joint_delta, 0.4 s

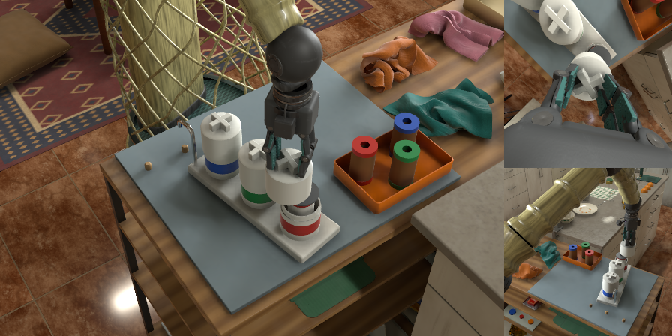R joints 127 34 -4 78 -24 -47 -120, 788 -618 1055, -1 0 -100, 96 29 -1, 44. Torso joints 817. Camera 1242 -1319 1940, -41 53 -74, 81 59 -2

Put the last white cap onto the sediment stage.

R492511551510439500348489
